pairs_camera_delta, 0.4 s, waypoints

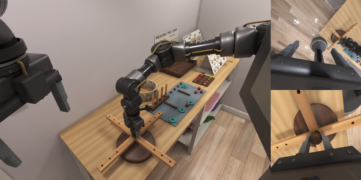R -3 223 782, 7 81 59, 64 41 -65, 38. L -168 69 266, 5 81 58, 28 -57 78, 110. Camera 1552, -5 -81 -58

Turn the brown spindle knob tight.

R: position x=+0 y=+0 z=+0 rotation rx=+0.0 ry=+0.4 rz=+0.3 grip=+10 | L: position x=+1 y=+0 z=+0
